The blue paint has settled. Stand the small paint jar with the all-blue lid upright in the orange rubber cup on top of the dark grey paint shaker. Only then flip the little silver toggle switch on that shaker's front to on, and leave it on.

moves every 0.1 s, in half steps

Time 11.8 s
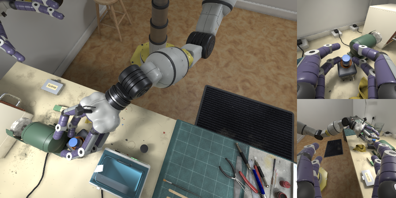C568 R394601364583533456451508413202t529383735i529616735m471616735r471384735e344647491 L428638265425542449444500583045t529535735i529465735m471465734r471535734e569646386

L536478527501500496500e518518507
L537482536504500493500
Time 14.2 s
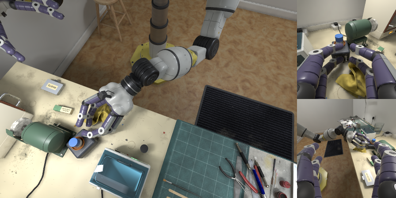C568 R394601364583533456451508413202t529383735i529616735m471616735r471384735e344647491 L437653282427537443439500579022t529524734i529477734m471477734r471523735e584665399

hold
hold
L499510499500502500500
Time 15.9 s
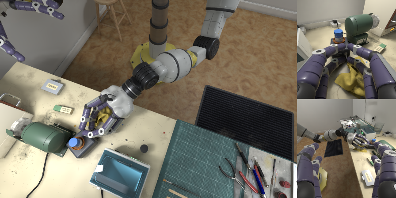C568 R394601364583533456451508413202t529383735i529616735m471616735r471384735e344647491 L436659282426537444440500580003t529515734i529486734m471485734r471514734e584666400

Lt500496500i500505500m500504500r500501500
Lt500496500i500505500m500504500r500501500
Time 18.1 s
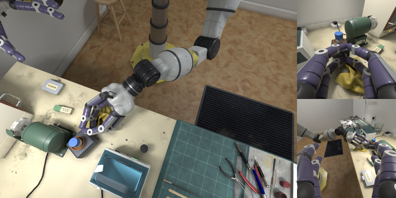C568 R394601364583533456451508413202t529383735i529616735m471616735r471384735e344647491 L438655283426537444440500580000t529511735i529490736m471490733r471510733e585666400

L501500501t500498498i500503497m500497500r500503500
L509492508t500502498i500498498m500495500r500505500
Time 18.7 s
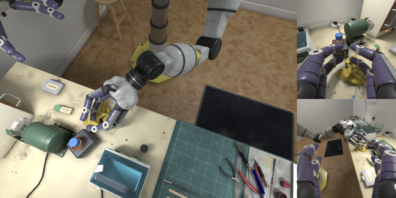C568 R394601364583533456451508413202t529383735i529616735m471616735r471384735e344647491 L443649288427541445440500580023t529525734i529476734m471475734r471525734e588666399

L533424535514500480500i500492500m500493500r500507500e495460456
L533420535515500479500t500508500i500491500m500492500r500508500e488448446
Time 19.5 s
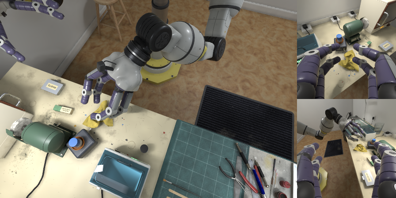C568 R394601364583533456451508413202t529383735i529616735m471616735r471384735e344647491 L451631297435559451440500580048t529537734i529464734m471464735r471537734e585654387

hold
hold
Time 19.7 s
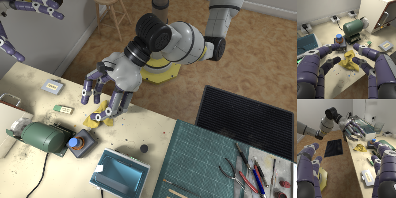C568 R394601364583533456451508413202t529383735i529616735m471616735r471384735e344647491 L451631297435559451440500580047t529536734i529464734m471464734r471536734e585654387

hold
hold
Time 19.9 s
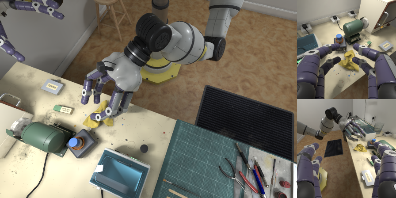C568 R394601364583533456451508413202t529383735i529616735m471616735r471384735e344647491 L451631297435559451440500580047t529536734i529464734m471464734r471536734e585654387

hold
hold
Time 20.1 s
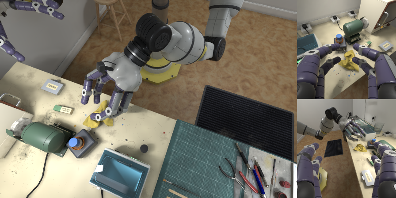C568 R394601364583533456451508413202t529383735i529616735m471616735r471384735e344647491 L451631297435559451440500580047t529536734i529464734m471464734r471536734e585654387

hold
hold
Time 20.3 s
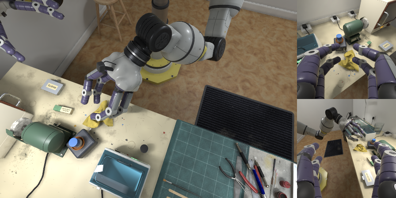C568 R394601364583533456451508413202t529383735i529616735m471616735r471384735e344647491 L451631297435559451440500580047t529536734i529464734m471464734r471536734e585654387

done
